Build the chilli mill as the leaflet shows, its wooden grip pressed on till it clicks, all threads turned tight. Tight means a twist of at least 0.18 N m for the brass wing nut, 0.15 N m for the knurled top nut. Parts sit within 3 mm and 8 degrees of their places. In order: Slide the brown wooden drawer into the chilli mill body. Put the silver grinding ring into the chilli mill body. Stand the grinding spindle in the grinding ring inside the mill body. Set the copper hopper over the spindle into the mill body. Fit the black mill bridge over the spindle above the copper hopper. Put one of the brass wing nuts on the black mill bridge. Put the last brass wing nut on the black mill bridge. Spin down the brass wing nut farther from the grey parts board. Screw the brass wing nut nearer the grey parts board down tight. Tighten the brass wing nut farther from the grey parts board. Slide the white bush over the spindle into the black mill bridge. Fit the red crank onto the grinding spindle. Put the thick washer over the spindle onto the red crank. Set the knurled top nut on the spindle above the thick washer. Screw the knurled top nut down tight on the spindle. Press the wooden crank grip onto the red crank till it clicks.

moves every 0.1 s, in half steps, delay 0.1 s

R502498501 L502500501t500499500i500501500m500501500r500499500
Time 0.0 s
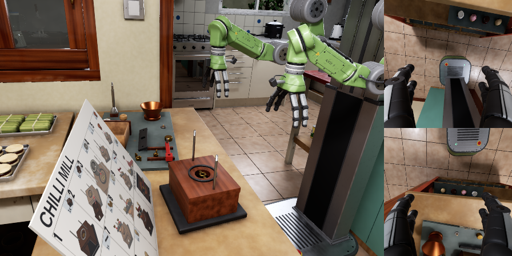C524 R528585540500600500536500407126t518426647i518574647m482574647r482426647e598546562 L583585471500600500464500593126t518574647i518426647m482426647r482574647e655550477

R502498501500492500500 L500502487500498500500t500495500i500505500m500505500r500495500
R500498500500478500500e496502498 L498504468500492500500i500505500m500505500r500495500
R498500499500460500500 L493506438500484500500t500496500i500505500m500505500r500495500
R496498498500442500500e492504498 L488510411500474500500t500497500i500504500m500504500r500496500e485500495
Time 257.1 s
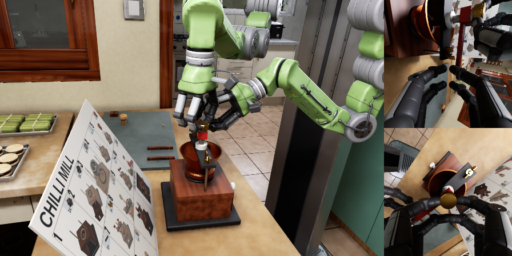C524 R503566397500600500447500415020t517483631i518519631m482506630r482496630e536525463 L510572423416550480452413488003t518510646i518490647m482490647r482510647e629580446

R505496507498532499500i498471480e502502505 Lt500503501e496502500
R507496508498542499500i498471480e502498505 Le496504500
R507496508500540500500i498471480
R505496507500526500500i498471480
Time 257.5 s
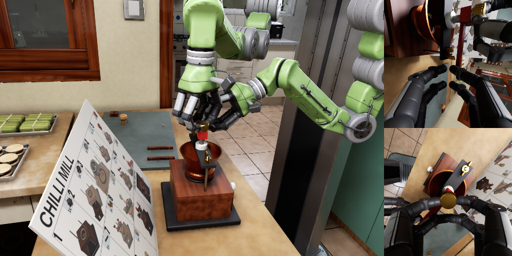C524 R504566397500600499430500429020t517483631i518519631m482506630r482496630e536526464 L510572423416550480452413488003t518510646i518490647m482490647r482510647e628580446

Ri498472481
Ri498472481
R501496503500502500500i498472481 Lt500504502
Ri498471481
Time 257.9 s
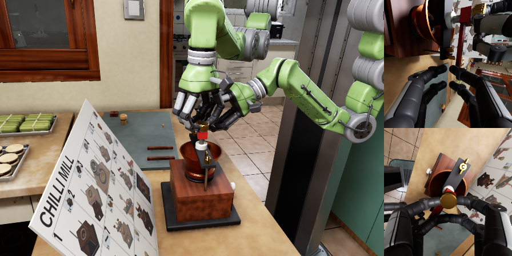C524 R504566398500600500425500434020t517483631i518519631m482506630r482496630e536526465 L510572423416550480451413488003t518509646i518490647m482490647r482510647e628580446

Ri498471480
Rt501514491i498477486m500480486r500520485
Rt500505497i499491496m500492496r500508496
Rt500499500i500500501m500500501r500500501
R503496504t500499500i500501500m500501500r500499500
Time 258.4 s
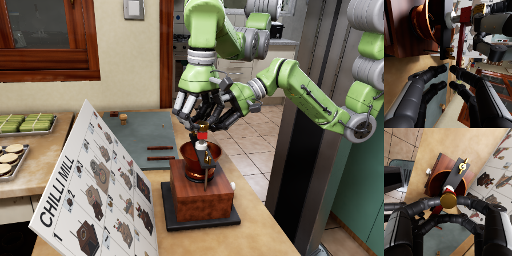C524 R504566398500600500425500434021t518483631i518520631m482506630r482495631e536526465 L510572423416550480451413488004t518511647i518490647m482490647r482510647e628580446

Rt500498500i500502500m500501499r500499499
Rt500498499i500502499m500501499r500498499
Rt500495499i500505499m500506499r500494499 Lt500498499
Rt500491500i500510499m500516500r500483500 Lt500497499
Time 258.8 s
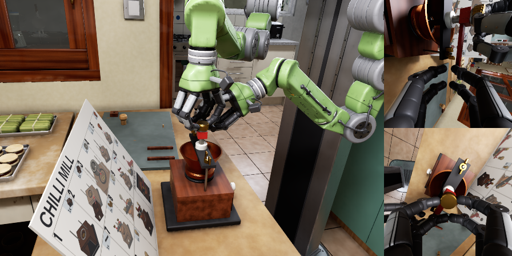C524 R505566398500600500424500435027t517480631i518523632m482508631r482493631e536526465 L510572423416550480452413488007t518513648i518490647m482490647r482510647e628580446

Rm500516500r500482500
Rt501498500i500504499m500512500
R501496503i500499500
R501480503t501502499i500496500
